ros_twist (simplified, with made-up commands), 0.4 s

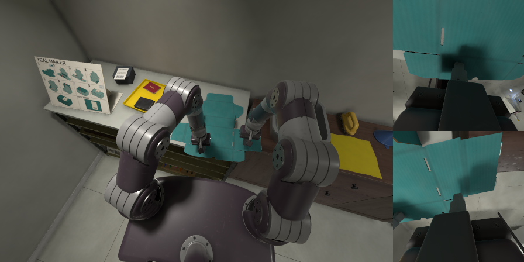R 433 -195 904, -5 -1 -100, 0 -100 1, 0. L 378 28 866, -7 -17 -98, 1 -99 17, 0. Base. Head 9 59. Camera 6 9 1671, 51 8 -86, 15 -99 0

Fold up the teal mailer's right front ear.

right_twist: {linear: {x: -0.116, y: -0.066, z: -0.086}, angular: {x: -0.14, y: 0.04, z: 0.01}}
right_gripper: {position: 0.000}
left_twist: {linear: {x: -0.001, y: 0.000, z: 0.000}, angular: {x: 0.00, y: 0.00, z: 0.00}}
left_gripper: {position: 0.000}
cmd_vel: {linear: {x: 0.000, y: 0.000}, angular: {z: 0.000}}
head: {pan: 0.00, tilt: 0.00}
